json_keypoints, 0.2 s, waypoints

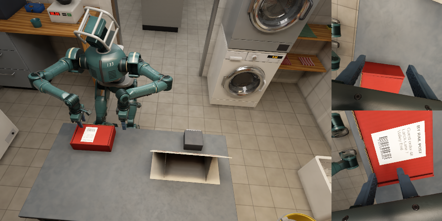R 484 -60 145, 0 1 -100, 100 2 0, 39. L 488 219 189, 13 0 -99, 99 1 13, 80. Base. Camera 1214 465 1194, -64 -1 -76, -6 100 4
{"right": {"points": [484.3, -60.9, 265.0, 454.5, -60.7, 145.1, 513.4, -59.8, 145.0]}, "left": {"points": [472.2, 219.1, 308.0, 537.0, 219.9, 195.3, 438.1, 218.7, 182.6]}, "base": [0.0, 0.0, 0.000]}

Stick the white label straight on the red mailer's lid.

{"right": {"points": [485.8, -108.8, 285.0, 435.7, -108.5, 165.3, 534.6, -106.8, 164.8]}, "left": {"points": [472.4, 218.9, 307.9, 537.2, 219.9, 195.3, 438.2, 218.7, 182.5]}, "base": [0.6, 0.8, 0.000]}
